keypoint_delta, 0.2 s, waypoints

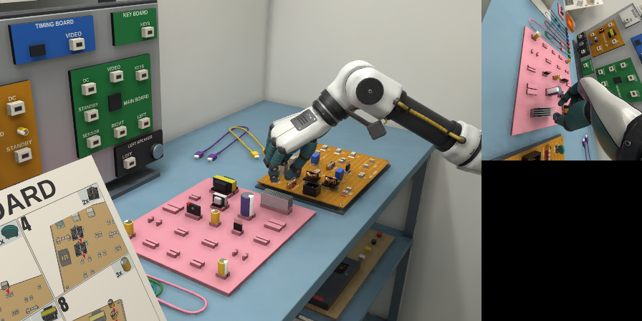R 91 402 867, -20 94 28, -90 -6 -44, 7, tips 15 31 124, 16 63 126, 6 43 74, -10 40 66, -21 39 60. Base. Camera 489, 1 40 92, 100 -3 0

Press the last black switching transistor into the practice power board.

R485502478478497495490497492t500500500i500500500m500500500r500500500l500500500 B500500500
